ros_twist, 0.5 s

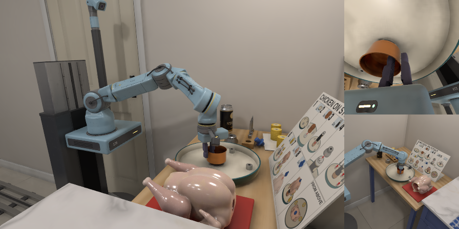R 699 -147 54, -1 -1 -100, -70 -71 1, 15. Base. Camera 898 -835 401, -42 87 -26, 91 42 -5

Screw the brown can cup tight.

twist: {linear: {x: 0.042, y: -0.021, z: -0.001}, angular: {x: 0.02, y: 0.00, z: 1.12}}
gripper: {position: 0.015}
cmd_vel: {linear: {x: 0.000, y: 0.000}, angular: {z: 0.000}}
